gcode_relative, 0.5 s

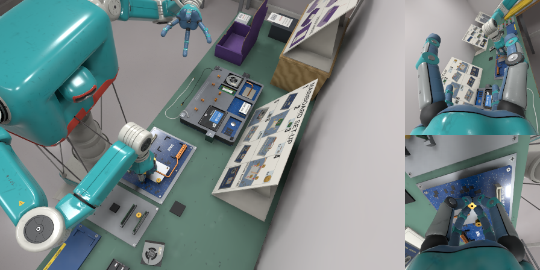R 396 -135 36, 0 0 -100, -41 91 0, 9, tips 0 -11 123, 10 0 123, 0 11 123, -12 0 123. L 380 231 315, 31 -95 -7, -95 -31 5, 126, tips 0 73 123, 73 0 123, 0 -73 123, -73 0 123. Base. Camera 662 -440 866, -14 53 -84, 92 37 8

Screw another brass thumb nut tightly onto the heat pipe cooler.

T1 G91 G1 X-0.4 Y0.4 Z0.9 A0.1 B0.1 C-13.3 S15.9
T1 M100 (thumb) 0.0 -20.4 9.8
T1 M100 (index) 25.6 0.0 15.1
T1 M100 (middle) 0.0 26.6 15.1
T1 M100 (ring) -26.3 0.0 14.6
